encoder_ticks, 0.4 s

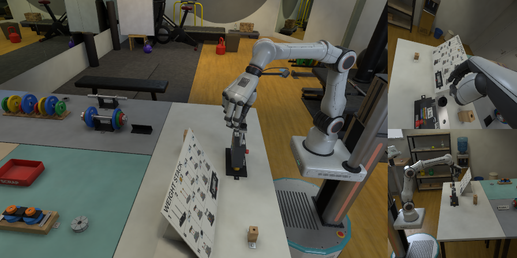R joints -25 8 79 -2 72 -52, 575 325 293, 0 -1 -100, 61 79 0, 8, tips 20 69 165, 34 98 178, 9 99 178, -14 57 94, -30 55 84. Torso joints 408. Base. Camera 690 1160 807, 7 -83 -56, -99 -10 3
1766,2135,2947,2028,2862,1460,8,20,69,165,34,98,178,9,99,178,-14,57,94,-30,55,84,408,0,0,2048

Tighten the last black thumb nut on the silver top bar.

1793,2062,3031,2060,2845,1429,42,21,35,176,34,98,178,9,99,178,-14,57,94,-30,55,84,408,0,0,2048
